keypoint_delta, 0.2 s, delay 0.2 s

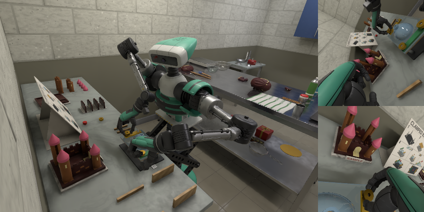R -130 563 801, 0 100 0, -99 0 -15, 22, tips 14 26 124, 24 62 125, 7 64 125, -10 43 56, -22 41 51. L -46 471 488, -40 91 -13, 62 16 -77, 16, tips 17 -26 107, 17 -69 108, 6 -44 74, -10 -40 66, -21 -39 60. Base. Camera 658, 3 45 89, 100 -7 0

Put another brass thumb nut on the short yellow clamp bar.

R501499498478501480518500526t501518495i498493498m499494498r500500500l501499500 L499500501498499503504500496t500501500i500500500m500500500r500500500l500500499 B500500500
